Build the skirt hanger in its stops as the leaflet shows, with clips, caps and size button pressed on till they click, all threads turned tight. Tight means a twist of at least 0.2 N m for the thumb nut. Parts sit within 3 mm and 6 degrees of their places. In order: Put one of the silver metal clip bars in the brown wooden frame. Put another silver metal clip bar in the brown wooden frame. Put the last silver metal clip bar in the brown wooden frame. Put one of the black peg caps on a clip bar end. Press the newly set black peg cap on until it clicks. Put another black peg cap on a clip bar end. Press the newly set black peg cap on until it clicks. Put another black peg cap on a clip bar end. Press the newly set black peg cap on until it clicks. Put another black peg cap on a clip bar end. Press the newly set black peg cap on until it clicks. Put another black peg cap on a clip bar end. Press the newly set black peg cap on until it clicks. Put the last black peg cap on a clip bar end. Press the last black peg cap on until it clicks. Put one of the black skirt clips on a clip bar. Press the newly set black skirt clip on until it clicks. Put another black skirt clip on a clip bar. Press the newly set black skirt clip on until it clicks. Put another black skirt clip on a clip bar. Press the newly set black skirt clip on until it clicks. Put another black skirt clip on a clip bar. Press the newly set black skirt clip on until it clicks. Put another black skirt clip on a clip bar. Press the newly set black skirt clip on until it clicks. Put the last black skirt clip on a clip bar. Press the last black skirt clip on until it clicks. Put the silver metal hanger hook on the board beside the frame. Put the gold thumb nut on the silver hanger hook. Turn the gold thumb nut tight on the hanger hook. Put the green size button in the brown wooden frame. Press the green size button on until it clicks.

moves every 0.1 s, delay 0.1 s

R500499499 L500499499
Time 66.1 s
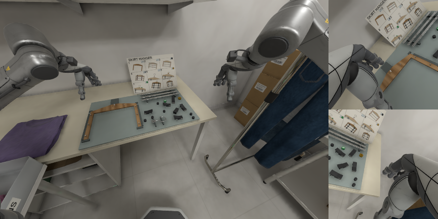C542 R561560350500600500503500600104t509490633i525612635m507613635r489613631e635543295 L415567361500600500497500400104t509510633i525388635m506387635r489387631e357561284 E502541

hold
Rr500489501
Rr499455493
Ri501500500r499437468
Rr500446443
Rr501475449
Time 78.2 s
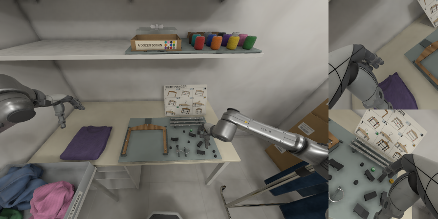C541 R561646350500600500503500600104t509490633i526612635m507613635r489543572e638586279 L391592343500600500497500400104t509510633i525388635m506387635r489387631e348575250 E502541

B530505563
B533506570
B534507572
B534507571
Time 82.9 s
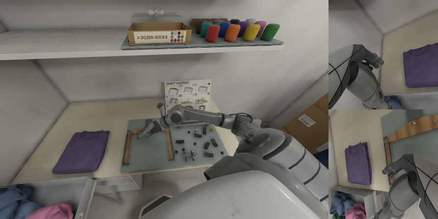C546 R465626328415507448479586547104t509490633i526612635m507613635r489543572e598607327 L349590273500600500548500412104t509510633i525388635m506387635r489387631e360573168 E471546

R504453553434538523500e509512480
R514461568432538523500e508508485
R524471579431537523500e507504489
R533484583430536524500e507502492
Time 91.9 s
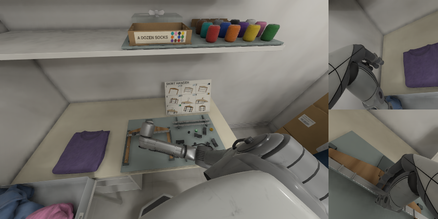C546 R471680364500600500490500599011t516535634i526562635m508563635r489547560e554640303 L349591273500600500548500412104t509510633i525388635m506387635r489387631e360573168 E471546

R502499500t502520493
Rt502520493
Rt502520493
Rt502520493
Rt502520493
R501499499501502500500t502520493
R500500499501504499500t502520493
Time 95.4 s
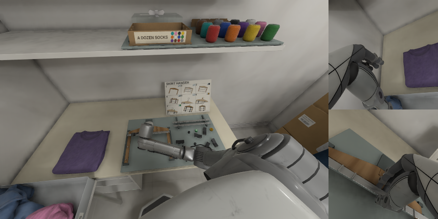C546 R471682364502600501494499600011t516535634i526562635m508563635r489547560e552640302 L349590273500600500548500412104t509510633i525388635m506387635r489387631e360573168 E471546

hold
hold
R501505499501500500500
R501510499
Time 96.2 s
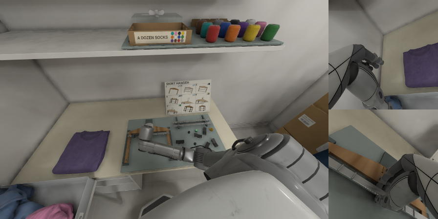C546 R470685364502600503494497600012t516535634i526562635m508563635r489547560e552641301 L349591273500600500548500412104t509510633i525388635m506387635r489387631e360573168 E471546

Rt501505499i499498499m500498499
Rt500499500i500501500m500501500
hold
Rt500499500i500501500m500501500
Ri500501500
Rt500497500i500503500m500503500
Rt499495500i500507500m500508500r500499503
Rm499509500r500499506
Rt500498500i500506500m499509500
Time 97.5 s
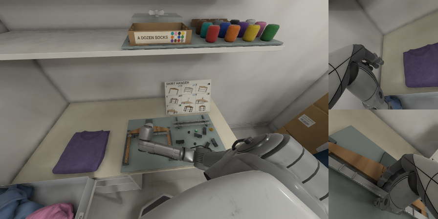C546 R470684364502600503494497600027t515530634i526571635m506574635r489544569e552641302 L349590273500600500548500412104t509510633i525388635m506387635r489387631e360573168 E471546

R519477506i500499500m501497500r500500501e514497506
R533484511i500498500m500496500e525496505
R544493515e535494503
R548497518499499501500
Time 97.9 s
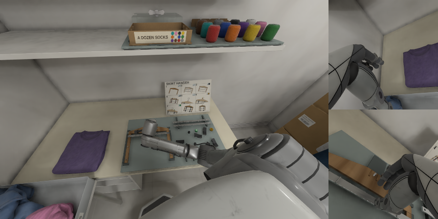C546 R479676367502600503494497600026t515530634i526572636m507573636r489544571e559639304 L349590273500600500548500412104t509510633i525388635m506387635r489387631e360573168 E471546

R549499518
R549500518
R549499518e538488501
R549499518500499500500
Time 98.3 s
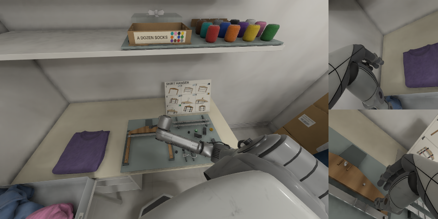C546 R499676375501600502493498600025t515530634i526571636m506572636r489544571e576636303 L349591273500600500548500412104t509510633i525388635m506387635r489387631e360573168 E471546

R549499517
R550499517
R550500518500500500500
R549500518e532480500
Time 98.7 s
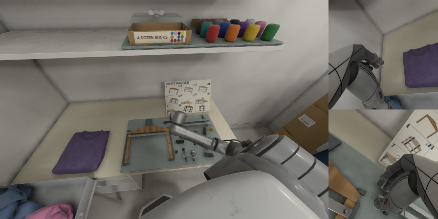C546 R520675383501600502492498600025t515530634i526571636m506572636r489544571e592629302 L349590273500600500548500412104t509510633i525388635m506387635r489387631e360573168 E471546

R549499518500500500500
R549499518500499501500
R548499516
R542499514500500500500
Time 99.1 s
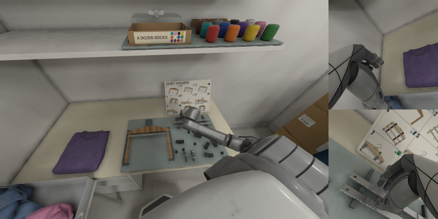C546 R541676391500600501491499600025t515530634i526571636m506572636r489544571e606621302 L349591273500600500548500412104t509510633i525388635m506387635r489387631e360573168 E471546

R535500512500500500500
R526502510
R518504506
R510502502500500500500
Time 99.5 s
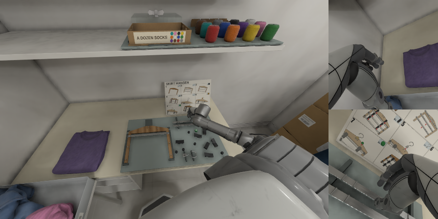C546 R556676397500600501490499600025t515530634i526571636m506572636r489544571e613615301 L349590273500600500548500412104t509510633i525388635m506387635r489387631e360573168 E471546

R503500500
hold
hold
hold
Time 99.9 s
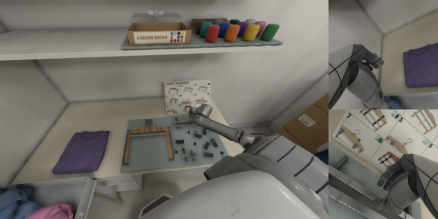C546 R558677397500600500490499599025t515530634i526571636m506572636r489544571e613614301 L349590273500600500548500412104t509510633i525388635m506387635r489387631e360573168 E471546

hold
R500499499
hold
R500499499
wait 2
R500508500
R500517500
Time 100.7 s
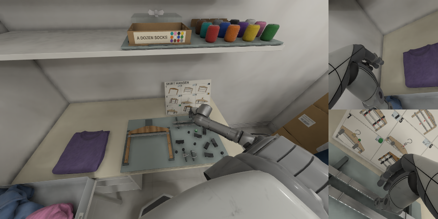C546 R558677397500600501490499599025t515530634i526571636m506572636r489544571e613614301 L349590273500600500548500412104t509510633i525388635m506387635r489387631e360573168 E471546

R500517500
R500512499
R500506499
hold
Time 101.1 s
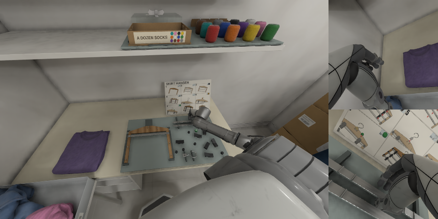C546 R558684397500600500490500599025t515530634i526571636m506572636r489544571e610617300 L349590273500600500548500412104t509510633i525388635m506387635r489387631e360573168 E471546

hold
hold
R501500498t500503500i500496500m500496500
R501500497t501504500i500494500m500494500
R501500497
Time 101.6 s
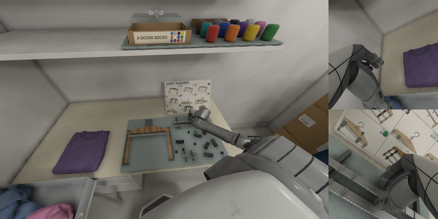C546 R558684397500600501490499599022t515531634i526569636m506570636r489544571e610618300 L349591273500600500548500412104t509510633i525388635m506387635r489387631e360573168 E471546

Rt501504500i500494499m500494499
Ri500494500m500494500
Rt500501500
Rt500505499i499498499m500499499
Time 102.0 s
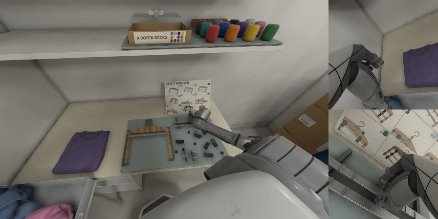C546 R558684397500600501490499599014t516534635i526563636m506563636r489544571e610618299 L349590273500600500548500412104t509510633i525388635m506387635r489387631e360573168 E471546

Rt501514496i499496498m500496497r500500497
Rt502522492i498493496m500493495
Rt502521492i498491496m500491495r500500497
R501498499t502521493i498489496m499489495r500500497e502497503
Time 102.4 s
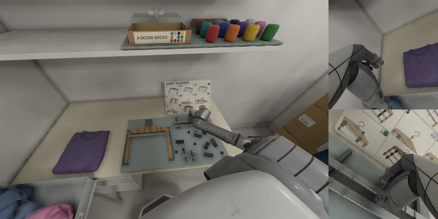C546 R558684397500600501490499600011t516536634i525563635m507564635r489544568e610618299 L349590273500600500548500412104t509510633i525388635m506387635r489387631e360573168 E471546

R500492498t502519493r500500497
R499484498t502520493r500501497
R496477496t502520493m500490496r500501497
R489474492t502520493r500501497
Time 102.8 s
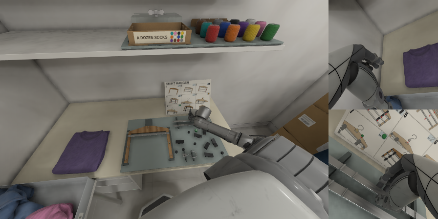C546 R557680396500600501490499600011t516536634i526563635m506563635r489544565e612616300 L349590273500600500548500412104t509510633i525388635m506387635r489387631e360573168 E471546

R475480484t502520493r500501497
R463489477t502520493r500501497
R457495472t501520493r500501498
R456498471t501520493r500501499e480518498
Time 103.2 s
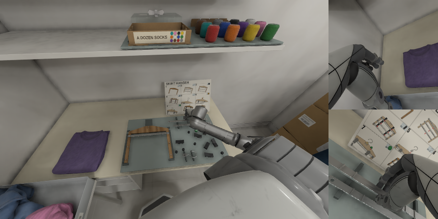C546 R545673389500600501490499600011t516536634i526563635m507563635r489546561e611618299 L349590273500600500548500412104t509510633i525388635m506387635r489387631e360573168 E471546

R456500471t501520493e478518499
R457500472t501520493e475519499
R457499472t501520493m499489495e472520498
R456499472t501520493e470519498
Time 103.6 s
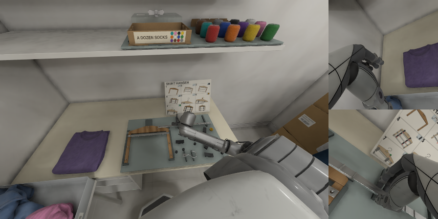C546 R526673376500600501490499600011t516536634i526563635m507563635r489546560e602626298 L349590273500600500548500412104t509510633i525388635m506387635r489387631e360573168 E471546

R456500471t501520493e469518498
R457499471t501520493e467518498
R458499472t501520493e466517497
R457499472t501520493e464515497
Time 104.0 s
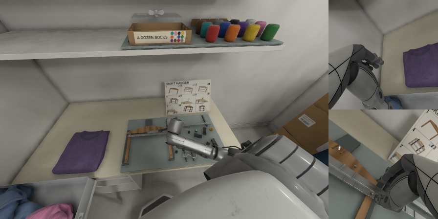C546 R507673364500600501490499600011t516536634i526563635m507563635r489546560e589634296 L349590273500600500548500412104t509510633i525388635m506387635r489387631e360573168 E471546

R457500472t501520493e463514497
R457500472t501520493e462513496
R457500472t501520493e461511495
R458500472t501520493e461509495
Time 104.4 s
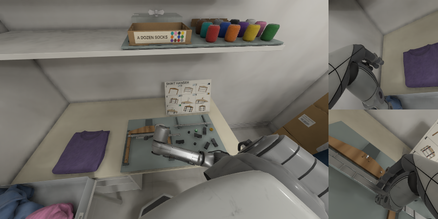C546 R488673352500600501490499600011t516536634i526563635m507563635r489546560e573640294 L349590273500600500548500412104t509510633i525388635m506387635r489387631e360573168 E471546

R463504475t501520493e467507494
R472508481t501520493
R484513489t501520493
R495515495t501520493
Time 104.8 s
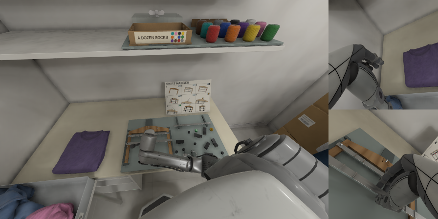C546 R473676343500600501490499600011t516536634i526563635m507563635r489546560e560644291 L349591273500600500548500412104t509510633i525388635m506387635r489387631e360573168 E471546

R500510498t501520493
R502503500t501520493
Rt501520493
Rt501520493
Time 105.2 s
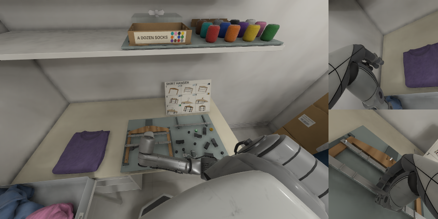C546 R472680342500600501490499600011t516536634i526563635m507563635r489546560e558644290 L349590273500600500548500412104t509510633i525388635m506387635r489387631e360573168 E471546

Rt501520493
Rt501520493
Rt501520493
R502499500t501520493
Rt501520493
Rt501520493
Rt501520493
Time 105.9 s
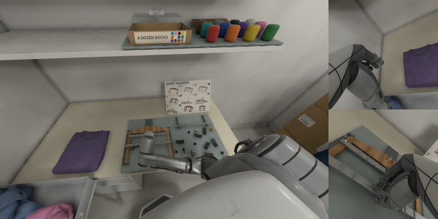C546 R473680342500600501490499600011t516536634i526563635m507563635r489546560e559644290 L349591273500600500548500412104t509510633i525388635m506387635r489387631e360573168 E471546

Rt501520493
R502501499t501520493
R502504500t501520493
R502505500501499500500t501520493
R501505500t501520493
R501504499t501520493
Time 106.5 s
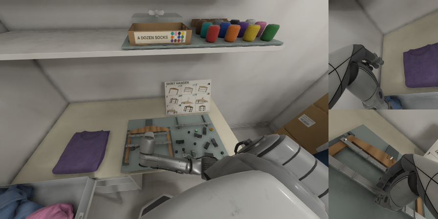C546 R473681342500600501489499599011t516536634i526563635m507563635r489546560e559644290 L349591273500600500548500412104t509510633i525388635m506387635r489387631e360573168 E471546

Rt501520493
Rt501520493
Rt501520493
Rt501520494
R501497500t501520494
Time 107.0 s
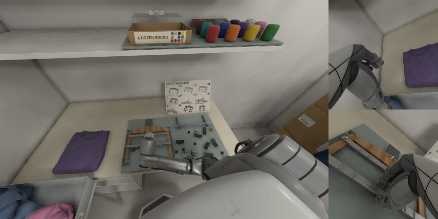C546 R473683342500600501489499599011t516536634i526563635m507563635r489546560e560644289 L349591273500600500548500412104t509510633i525388635m506387635r489387631e360573168 E471546

R501494500t501520493
R500494500501501499500t501520493i498490497
R499497500503501498500t501520493
R499499500503501498500t501520493
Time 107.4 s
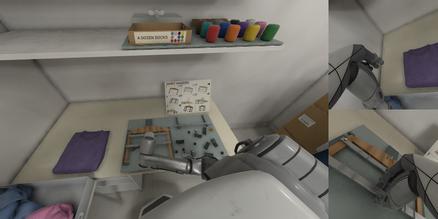C546 R473681342500600502490498599011t516536634i526563635m507563635r489546560e559644289 L349590273500600500548500412104t509510633i525388635m506387635r489387631e360573168 E471546

Rt501520493
Rt501520493
Rt501520493
Rt501520493
R501498500499500501500t501520493
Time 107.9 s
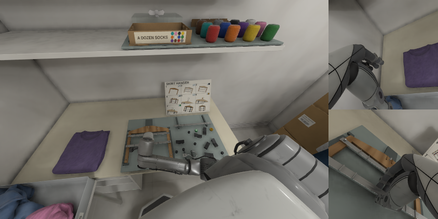C546 R472681343502600504491496599011t516536634i525563636m507563635r489546560e558644289 L349591273500600500548500412104t509510633i525388635m506387635r489387631e360573168 E471546

R502497500498500503500t501520493
R502497500498501503500t501520493
R501499500t501520493
R501501499t501520493
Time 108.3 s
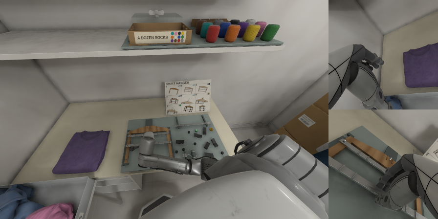C546 R472680343500600502491498600011t516536634i525563636m507563635r489546560e558645289 L349591273500600500548500412104t509510633i525388635m506387635r489387631e360573168 E471546

Rt501520493
Rt501520493
R501499500t501520493
Rt501520493i499490496
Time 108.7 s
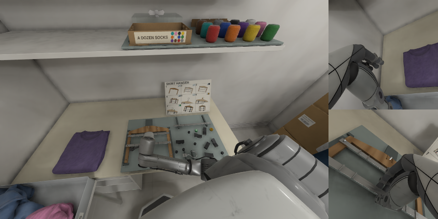C546 R472681342499600502491498600011t516536634i525563636m507563635r489546560e558645289 L349591273500600500548500412104t509510633i525388635m506387635r489387631e360573168 E471546

R501499500499499501500t501520493
R502500500498498502500t501520492e506498504
R503501500498498502500t501520492
R503503500t501521493i498491497
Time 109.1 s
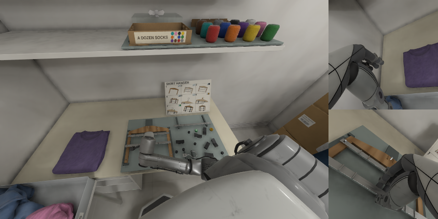C546 R473681343498600501490499600011t516536634i526563635m507563635r489546560e559644289 L349591273500600500548500412104t509510633i525388635m506387635r489387631e360573168 E471546

R502503499500500501500t501520493
Rt501520493
Rt501520493
Rt501520493
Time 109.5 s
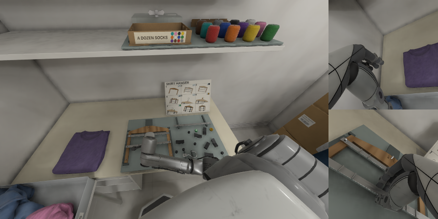C546 R473682342497600500489500599011t516536634i526563636m507563635r489546560e561644289 L349591273500600500548500412104t509510633i525388635m506387635r489387631e360573168 E471546

Rt501520493
R501499500t501520493
R501496500t501520493
R500495500501501500500t501520493
R499497499502502500500t501520493
R499499499502502500500t501520493
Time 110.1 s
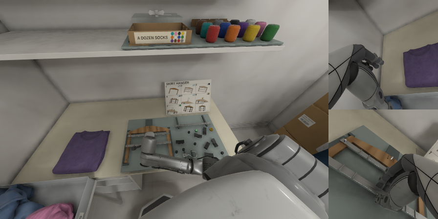C546 R473681343497600500490499599011t516536634i526563636m507563635r489546560e560644289 L349591273500600500548500412104t509510633i525388635m506387635r489387631e360573168 E471546

Rt501520493
Rt501520493
Rt501520493
Rt501520493
R502499500500500499500t501520493
R503500500500500498500t501520493i498490496
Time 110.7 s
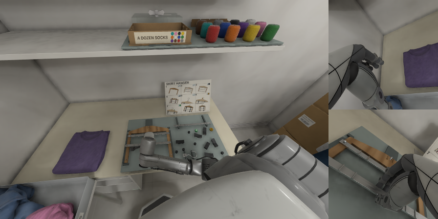C546 R472681342497600502492498600011t516536634i526563636m507563635r489546560e559645289 L349591273500600500548500412104t509510633i525388635m506387635r489387631e360573168 E471546

R502501500t501520493
R501503499t501520493
R501503499t501520493
Rt501520493
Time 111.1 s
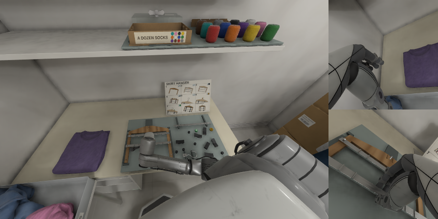C546 R473682342499600502492498600011t516536634i526563635m507563635r489546560e559645289 L349591273500600500548500412104t509510633i525388635m506387635r489387631e360573168 E471546

Rt501520493
Rt501520493
Rt501520493
R501502500t502520493
R501507500499500499500t502520493
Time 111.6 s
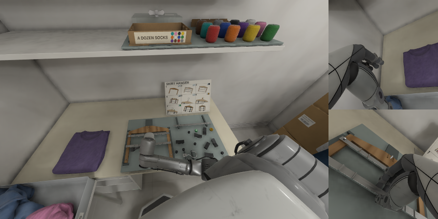C546 R473683342499600502491498600011t516536634i526563635m507563635r489546560e559645289 L349591273500600500548500412104t509510633i525388635m506387635r489387631e360573168 E471546

R501507500t502520493
R501503500500500499500t502520493
Rt502520493
Rt502520493
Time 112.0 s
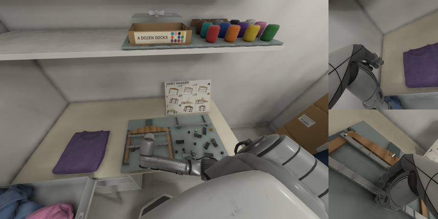C546 R473685343501600501492499600011t516536634i526563635m507563635r489546560e558645289 L349591273500600500548500412104t509510633i525388635m506387635r489387631e360573168 E471546

Rt502520493
Rt501510497i499495499m499495498
Rt500499500i500499500m500499500
Ri500501500m500501500
hold
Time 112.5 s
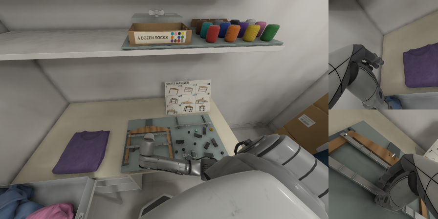C546 R473685343501600501491499600013t516534634i527563636m507563636r489546560e558645289 L349591273500600500548500412104t509510633i525388635m506387635r489387631e360573168 E471546

Rt500500499i500501500m500501500
Ri500501500m500501500
Rt499496500i500506500m500505500
Rt499494500i499507499m500506499r500498505
Rt499496501i499505500r501497507
Rt500499500r501497507
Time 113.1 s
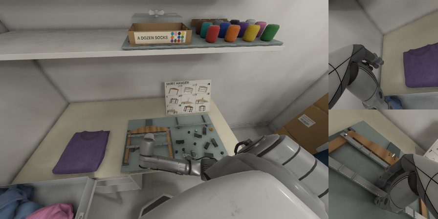C546 R473685343501600501491499600022t515530634i526569635m507569635r489546561e558645289 L349591273500600500548500412104t509510633i525388635m506387635r489387631e360573168 E471546

R501495500t500501500r500499506
R501487500
R506481502t500501500e502499507
R515478506r500500501e510497509
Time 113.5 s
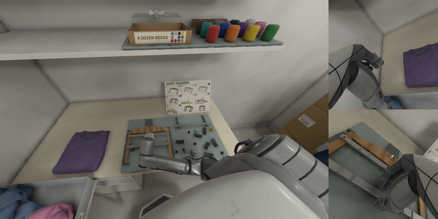C546 R473683343501600501491499600025t515529634i526571636m507571635r489543570e558645289 L349591273500600500548500412104t509510633i525388635m506387635r489387631e360573168 E471546

R527481513e520495508
R539490519e531493507
R547497523e539491506
R549499525
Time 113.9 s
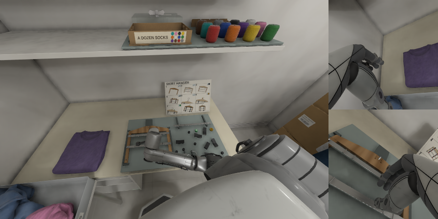C546 R483676348501600501491499600025t515530634i526571636m507571635r489543571e567642292 L349591273500600500548500412104t509510633i525388635m506387635r489387631e360573168 E471546

R549499525500500500500
R549499524
R548499524500500500500e539482504
R548499524e538480505
